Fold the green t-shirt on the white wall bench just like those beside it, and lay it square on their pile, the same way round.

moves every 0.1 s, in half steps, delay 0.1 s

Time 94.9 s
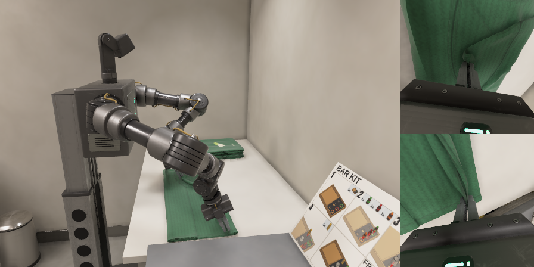C516 R524660486536593504593463510012e490562430 L473660605536593504593464510005e497563620

R485490500498500509540 L485492500498500509540
R483486499499500511500 L485486500499500511535
R485478500500500513522 L485478500500500513530
R489468499499500517500 L488468503499500517500
R494458500497500520500 L492458507497500520500
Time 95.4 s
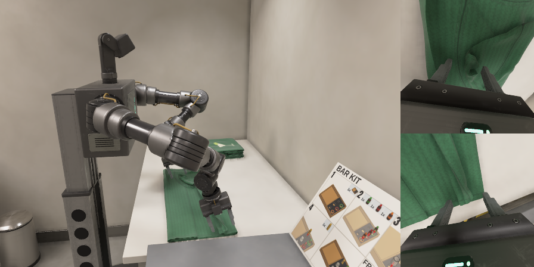C516 R520656485526596503596474510070e491557431 L469655605526597503596474510070e497556630

R498450501497500520500 L497450511497500520500
R498444501497500520500 L500446515497500520500
R500446500497500520500 L503446516497500520500
R502454499497500520500 L503454516497500518500
R502472499 L501472510497500511500
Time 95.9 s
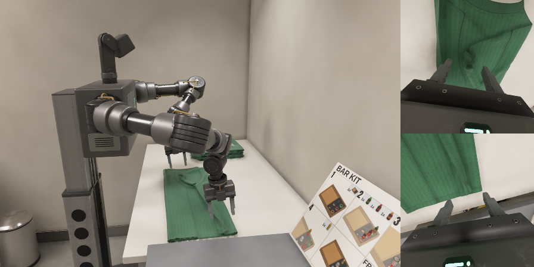C516 R520643485509600501599491511070e494547433 L469642608509600501599491511070e492540650

R502488501499500504500 L502490506499500504500
hold
hold
hold
hold
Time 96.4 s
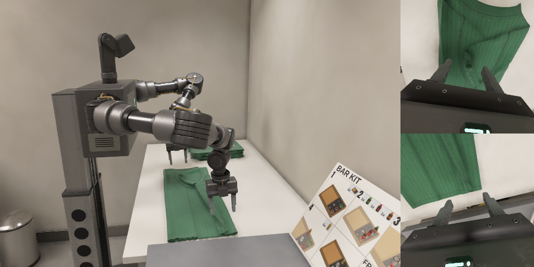C516 R520641485507600501599493511070e494546434 L470641609507600501599493511070e491538652

hold
R501502502
hold
hold
hold
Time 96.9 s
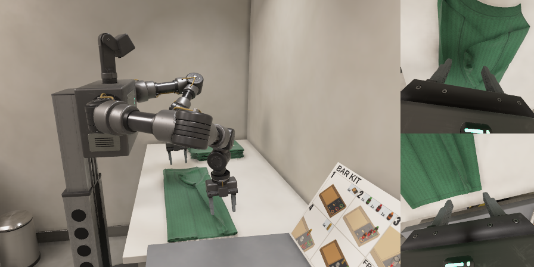C516 R520641486507600501599493511070e495546434 L470641609507600501599493511070e491539652

R501500502500502500500 L502500499500502500500
R501500504500506500500e504494507 L503500497501506502500
R502500508501514502500 L507500496501510502500
R503500510501520502506 L512500497501516502500
R503500512501526502500 L515502496500522500500
R506502515501530502509 L517502493501526502500e499496502
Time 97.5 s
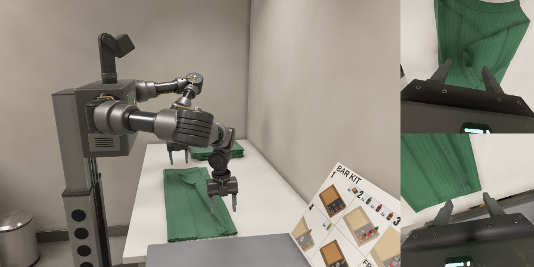C516 R521642487506600501600494500070e496546437 L471641608506600501600494502070e491539654

R508502519501534502500 L521502492501528502500
R508504519501536502504 L522504491501530502505
R508506519501538502500 L521506492501532502500
R507508517501540502503 L521508492501532502500
R507508517501540502500 L521508492501532502500
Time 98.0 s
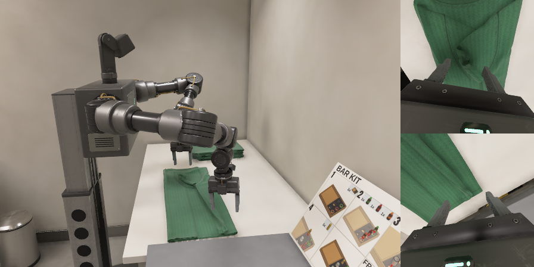C516 R523643492504600499595496468086e499548442 L477642606504600500597496475075e491539654

R507508517502538501504 L521510492501532502500
R507510517502538501500 L518510491501532502500
R507514517501538502503 L518512491501532502500
R509514516501538502500 L521514492501532502500
R509514516501538502500 L519514492501532502500
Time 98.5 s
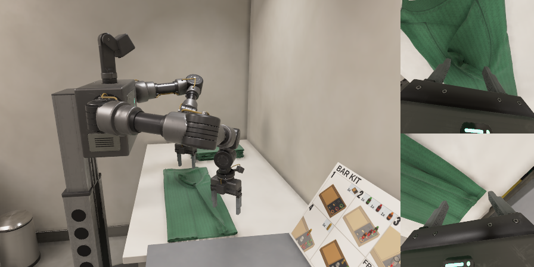C516 R525645496502600499578498437093e502552446 L482645604502600499585498448075e491542654

R506516515501538502500 L519516492501532502500e505506488
R506516515501538502500 L516516491501532502500e506504486
R508518514502538501500 L516518491501532502500
R508522514502538501500 L516524491501532502500
R508532512500538500500 L515536494500530500500
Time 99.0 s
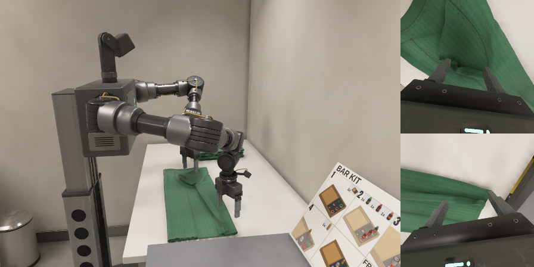C516 R527650500500600500552500414093e503556451 L486649602500600500567500426075e493544650

R507540510500534500500 L515544494500528500500
R505544509500528500500 L511544495500522500500e501544496
R504540507500522500507 L509538495500518500505e497548503
R504528505500516500500 L505528496499512498500e497536503
R501518504500510500500 L503516497499508498500e498520501
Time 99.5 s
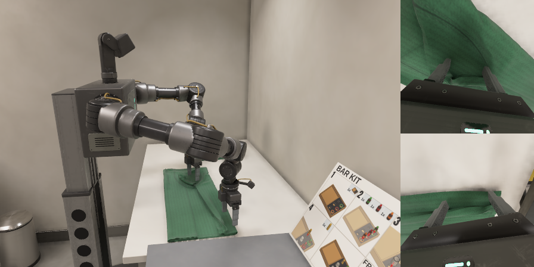C516 R528660502500600500528500404093e503564455 L490660600499600500550500413077e493554649

L499508498
R496504499 L497502497
R491500496 L490500495
R484500496 L486500494
R480500495 L483500490
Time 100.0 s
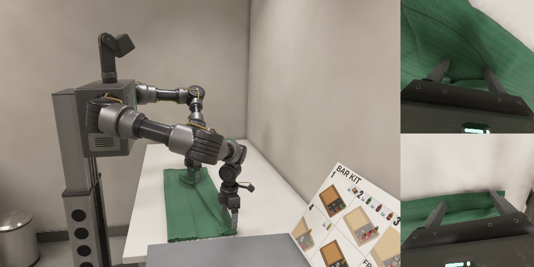C516 R527662502500600500525500403100e503565454 L489661599500600500548500412080e493556649

R476502497e497496488 L478500490
R476502495 L476500488
R473502493 L473500487
R471500492 L473500485
R469502492 L470500484
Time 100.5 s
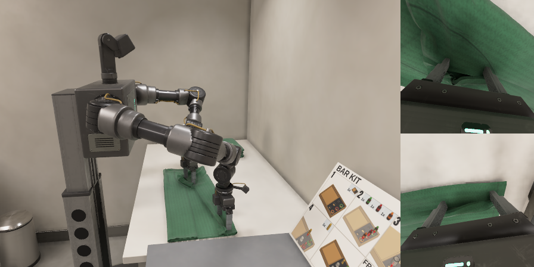C516 R521662501500600500525500403100e502565450 L483661596500600500548500412080e494558645

R469502492 L473500485
R468502491 L471500486
R466502491 L471502486
R466502491 L468502484
R466502491 L468502482
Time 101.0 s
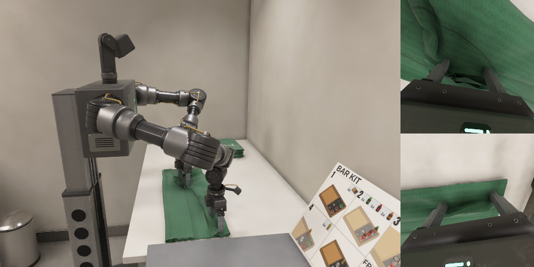C516 R513663499500600500525500403100e499566446 L476662593500600500548500412080e495560640

R467502493 L468502482e507504467
R469502492 L471502486e504508470
R471500492500500500500 L475502486e503508474
R475500493 L478500488500502500500
R480498495500502500500 L480498489500504500500
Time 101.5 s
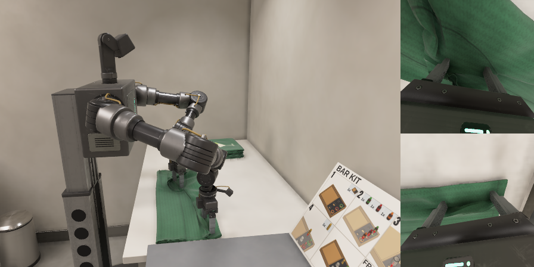C516 R506663497500600500525500403100e498567443 L469662589500600500548500412080e496562634

R484492496 L485490492500504500500
R489482497500502500500 L488482493500506500500
R491474496500502500500 L490474495500506500500
R491472498500504500500 L491470496500506500500
R494474500e504478499 L495472497
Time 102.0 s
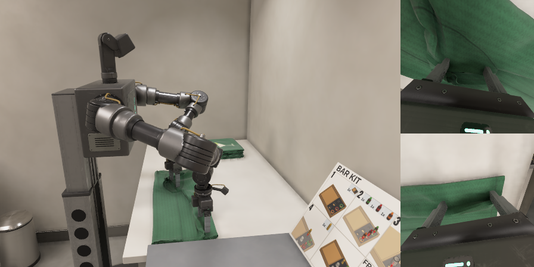C516 R501659496500600500523500403100e497564441 L465658587500600500544500410080e497559629

R498478499e507470504 L496478499501504502500
R498484499e507472502 L498484501
R500488500e506478505 L500490500500502500500
hold
L500498500
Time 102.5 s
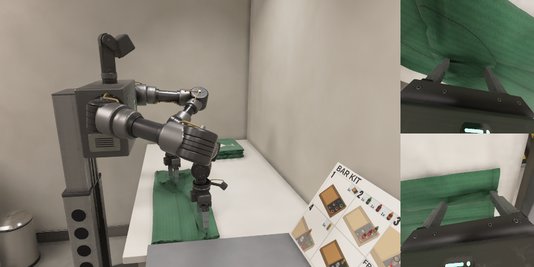C516 R501654495500600500522500402100e498558441 L464653586500600500541500409080e498555628

R498500501
hold
hold
R500500500500498500500 L500500500500496500500
R500500500500494500500 L500500500500494500500
R499498498500490500500 L500500500500488500500
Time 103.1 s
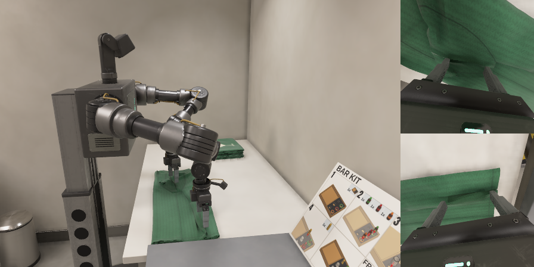C516 R501654495500600500524500403100e498558441 L464653586500600500543500410080e498555628

R501498496500486500494 L498500501500484500500
R501498496500480500500 L498498501500476500500
R501498496500474500489 L498498499500470500500
R500498494500468500500 L498500499500466500500
R500498492500466500496 L496500501500462500500
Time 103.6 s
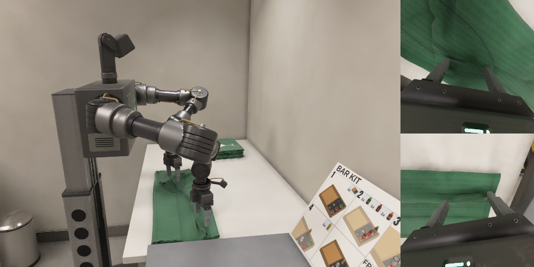C516 R501654494500600500539500408089e498558440 L464653586500600500560500420080e498555628

R498498492500464500500 L496500501500460500500
R498498492500464500495 L496498499500460500500
R500498492500464500500 L496500499500460500500e502494493
R500498492500464500496 L496500501500458500500
R500500492500462500500 L496500501500458500500
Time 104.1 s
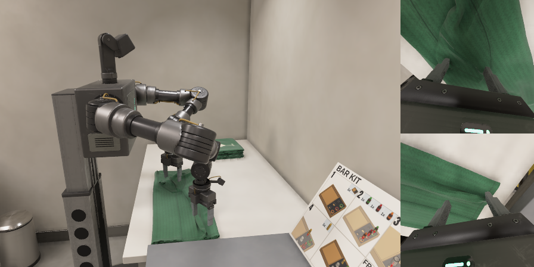C516 R501653492500600500569500428076e496557438 L463653586500600500586500449080e498555627

R500500492500462500496 L494498502500460500500
R500500492500464500500 L494500500500460500500
R500498492500464500495 L494500500500460500500
R499498490500464500500e496492495 L494500502500460500500
R499500490500464500496e498488492 L494500502500460500500
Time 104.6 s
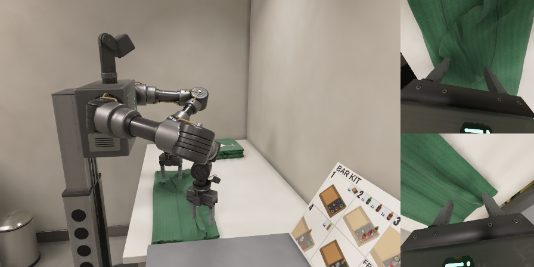C516 R500653490500600500589500455067e495556436 L461653586500600500599500484080e498556627

R499500490500464500500 L494500502500458500500
R498500492500464500496 L494500500500460500500
R499500490500462500500 L496498499500460500500
R499502490500462500500 L494500500500460500500
R499504490500464500500 L492504502500460500500
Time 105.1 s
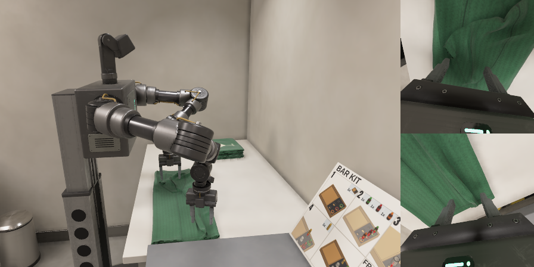C516 R500653487500600500599500487059e494555434 L460653586500600500598500521080e498556626

R497506490500464500500 L492508502500460500500
R497508490500468500500 L494512502500462500500
R500510492500472500500 L494512500500468500500
R500508494500476500500 L494510500500474500500e500504492
R498506494500482500493 L496508501500480500496
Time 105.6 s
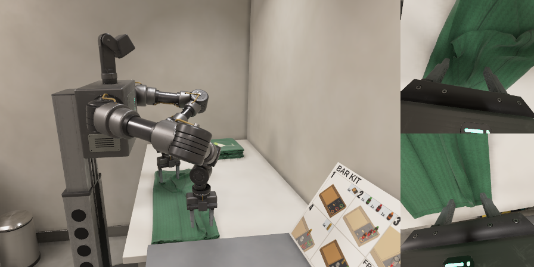C516 R500655485500600500599500512059e493556433 L458655587500600500588500548080e498559625

R499504496500488500500 L498506501500486500500
R499504498500492500500 L498504501500490500500
hold
hold
hold
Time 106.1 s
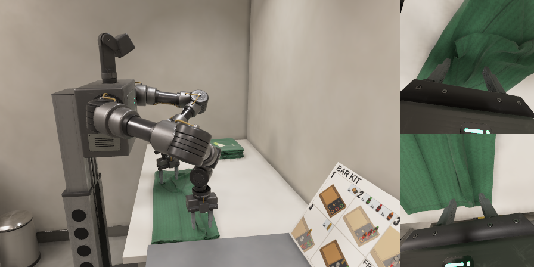C516 R500656484500600500598500521052e493556432 L458656587500600500583500556076e497559624

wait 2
R500504500 L500504500
R499508498 L500508500501500498506
R501514498 L498512501
R501516498 L498516499503500497500
R501518498 L498518499503500497500
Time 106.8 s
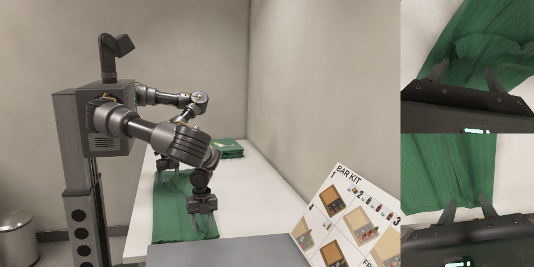C516 R500659484500600500598500521052e493558432 L458659587502600501583498556082e497562622

R504518499 L499516498503500495506
R502514499 L500514500
R502512499 L498510501501500498500
R500506500 L498506501
hold
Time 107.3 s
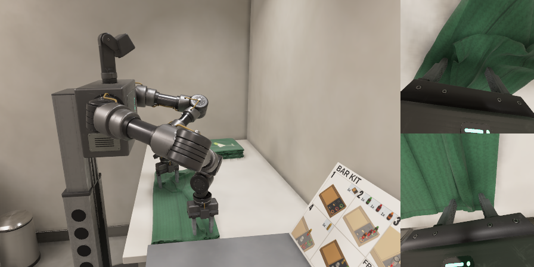C516 R501662484500600500598500521052e492560433 L458662587504600503583495556088e497565619

hold
L501500502500500500490
L501500502500500500490
L500500500500500500490
hold
R500500500500500500496 L500500500500500500493
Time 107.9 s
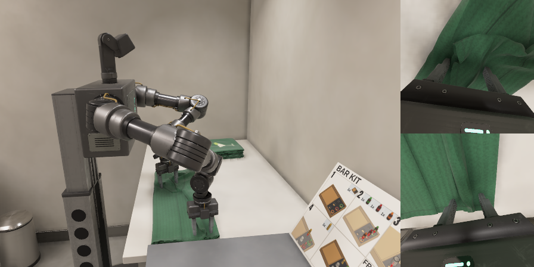C516 R501662484500600500598500521052e492560433 L458662587504600503583495556078e497565619

hold
hold
hold
R500500500500500500496 L500500500500500500492
hold
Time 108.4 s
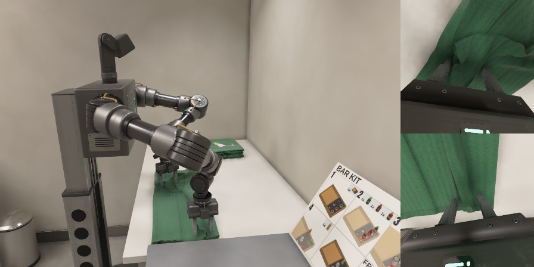C516 R501662484500600500598500521044e492560433 L458662587504600503583495556064e497565619

hold
hold
R500500500500500500494 L500500500500500500492
hold
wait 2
R498500501500500500495 L500500500500500500491
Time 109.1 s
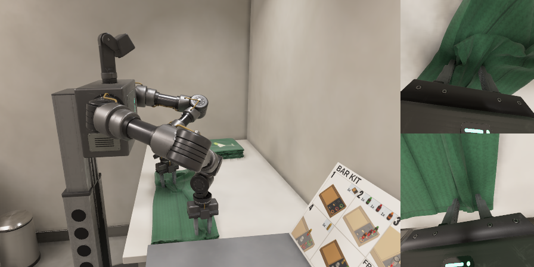C516 R501662484500600500598500521038e492560433 L458662587504600503583495556055e497565619

hold
hold
R500498500
R500498500500500500495 L498500501500500500493
hold
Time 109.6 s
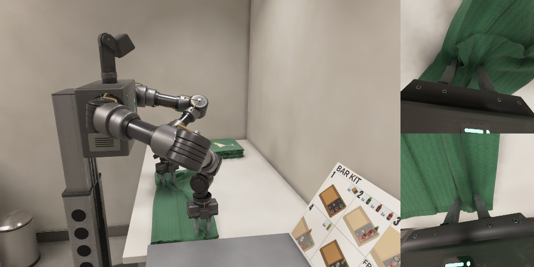C516 R501662484500600500598500521028e492560433 L458662586504600503583495556039e497565619

hold
hold
R500500500500500500495 L500500500500500500490
L500500500500500500490
L500500500500500500503
hold
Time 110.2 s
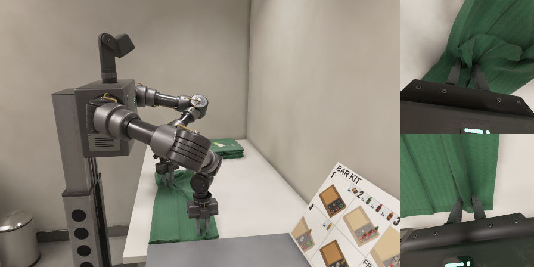C516 R501662484500600500598500521023e492560433 L457662586504600503583495556029e497565619

R500500500500500500495 L501500502500500500490
L501500502499500498490
L500500500499500498490
hold
hold
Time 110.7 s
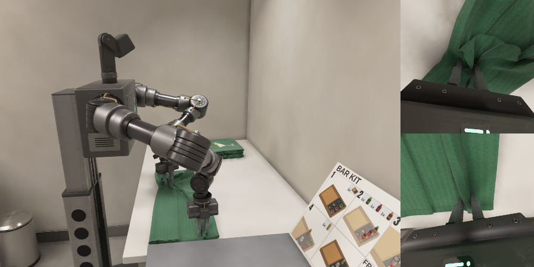C516 R501662484500600500598500521018e492560433 L458662587505600503583495556022e497565619

hold
R500500500500498500495 L500502500500500500492
hold
hold
hold
R501500502500502500493 L500500500500500500493
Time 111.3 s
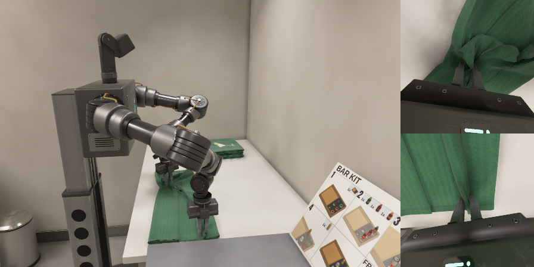C516 R501662484500600500598500522013e492560433 L458662586505600503583495556015e497565619

R501500502500502500493 L500500500500500500493
L500500500500500500495
L500500500500500500495
hold
hold
hold
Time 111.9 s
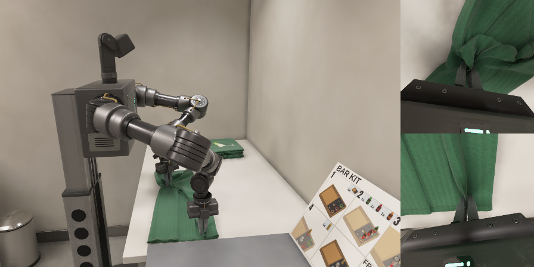C516 R501662484500600500598500521005e492560433 L458662586505600503583495556008e497565618

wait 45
R500498500 L501496502501500502500
R500494500 L502492501501502502500
R502490499 L505486503499504502500
R502488499 L505480503497504503500
R502488501 L505476503497504503500
R502488501500502500500 L505476503499504502500
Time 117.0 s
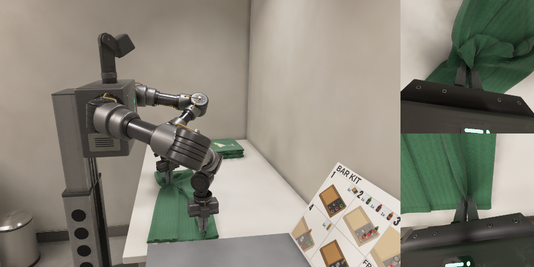C516 R501660484500600500598500521004e492559432 L459658587503600502584497554008e497561622

R504488501 L505476503499504502500
R504488499 L504478501499504504500
R502490499 L504482501499504502500
R501492502 L502488501499504502500
L501492502
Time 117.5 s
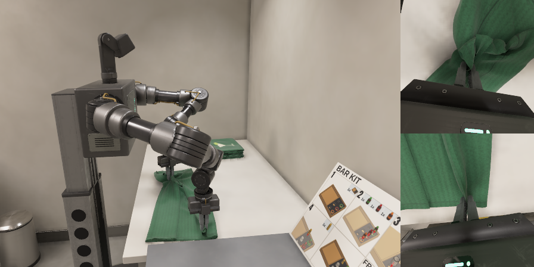C516 R502658484500600500598500520004e492557432 L460653587501600500586499551008e498555625

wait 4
R500500500
hold
L499502498
L497508497
L493514498500498500500
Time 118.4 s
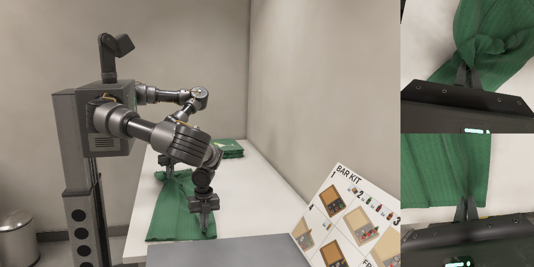C516 R502657484500600500598500520004e493557432 L460653587500600500586500550008e498556625

L491518496
L490522495500496500500
L490526495
L490524495498498501500
L491520496498498501500
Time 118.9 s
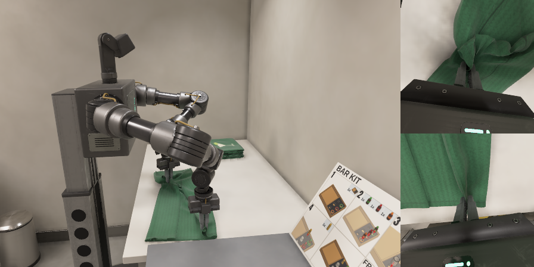C516 R502657484500600500598500520004e493557432 L458658586500600500585500552008e497562624

L493512498500498500522
hold
hold
hold
L500498500500500500526
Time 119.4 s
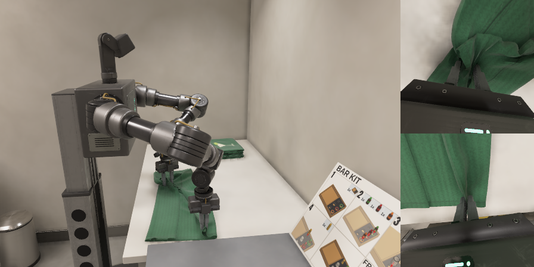C516 R502657484500600500598500520004e492557432 L457660586500600500585500553030e497564623

L500494500
R500498500499502498500 L500486500500500500516
R504494499 L501474502500504500500
R508486500500502500500 L499466504500508500496
R513478502500504500500 L499464504500510500500e506458492
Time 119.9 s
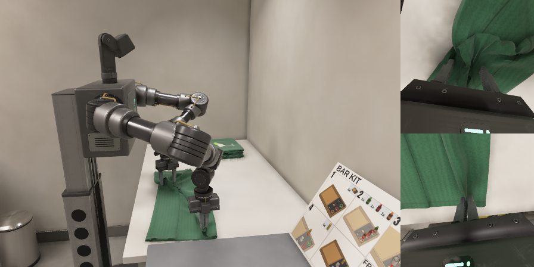C516 R503657484500600500598500519004e493556432 L457657586500600500586500552060e498560622

R520472505500504500500 L499470502500508500500
R526468505500506500500
R531468506500506500500e509472510 L498496501500502500500
R533474507500508500500
R535482506500506500500
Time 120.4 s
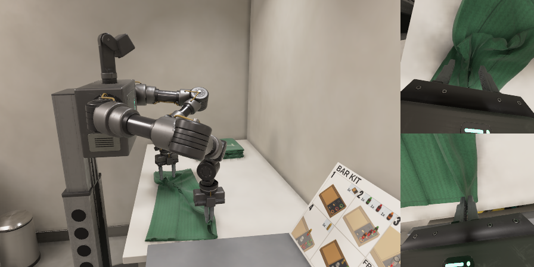C516 R509649485500600500599499514004e494550434 L456652586500600500588500547056e498555621

R535492506500506500500
R538500508500506500500
R540508509
R543514510500502500500
R540520509500504500500
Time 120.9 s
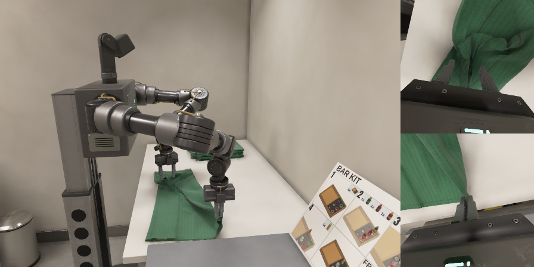C516 R519649487500600500600500510004e497551439 L456652586500600500588500547056e498555621

R540524509
R538524508500504500500
R534526509
R531528508499504498500
R527528507499504498500
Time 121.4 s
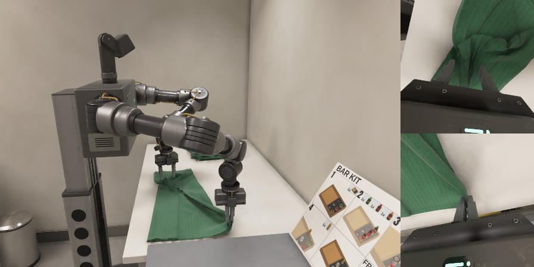C516 R528655489499600500600500507004e501555446 L456652586500600500588500547056e498555621

R522528504499504498500
R518522503
R511516503500502500500
R505510503500502500521
R502502501
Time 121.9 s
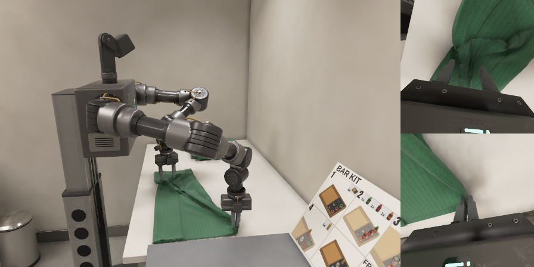C516 R533661490500600500600500504005e502559449 L456652586500600500588500547056e498555621

R502496499500500500539
R500490500
R498480501
R496464499500498500500
R496458499500496500500
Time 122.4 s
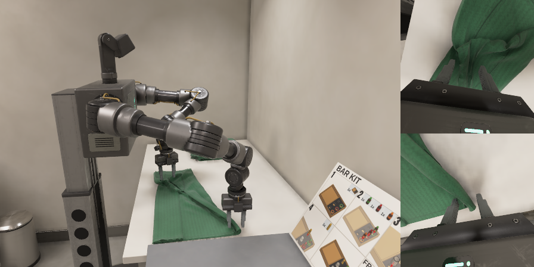C516 R533658490500600500600500504044e502556448 L456652586500600500588500547056e498555621

R496474499
hold
hold
hold
L500498500
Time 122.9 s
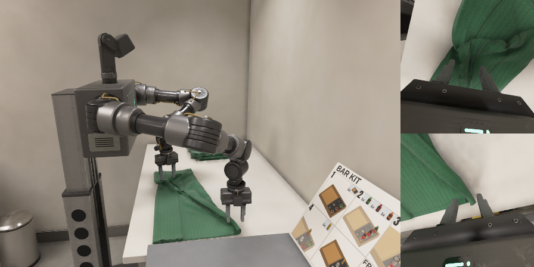C516 R532654490500600500600500506044e502554447 L456652586500600500588500547056e498555621

R498494501e500490500 L500494500
R500482500e500476500 L500482500e499482504
R501466502e500464500 L500468500e501468502
R501454502e499456498 L500456500e501456502
R498444501e499450496 L498446501e502446499
